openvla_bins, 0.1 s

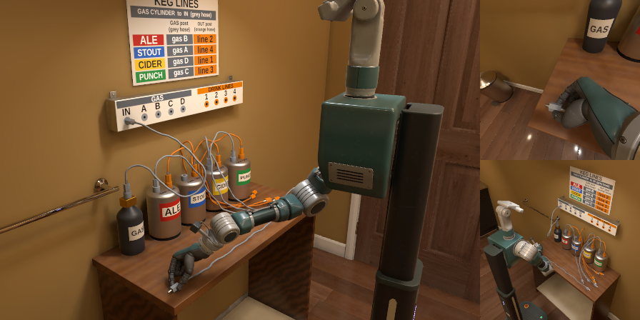R -189 369 1131, -27 92 -27, -79 -6 61, 4, tips 15 32 124, 16 59 124, 7 44 66, -10 40 59, -21 40 53. Base. Camera 727, 1 -95 -32

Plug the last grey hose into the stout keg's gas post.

129 121 125 130 127 127 0 128 126 130 127 130 130 128 128 127 128 128 128 128 128 128 128 128 128
